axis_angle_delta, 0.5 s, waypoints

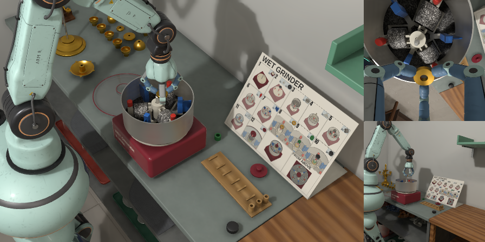R 377 -68 283, 0 -1 -100, 44 -90 1, 30, tips 0 -24 132, 20 11 132, -20 11 131. Base. Camera -258 -1009 1365, 41 55 -73, 80 -60 0

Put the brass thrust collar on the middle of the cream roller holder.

position: 1.2 4.7 -0.3; rotation: 0.21 -0.03 0.98 2.7; gripper: 1.5; thumb: 0.0 0.4 -0.2; index: -0.6 -0.4 -0.3; middle: 0.6 -0.3 -0.3
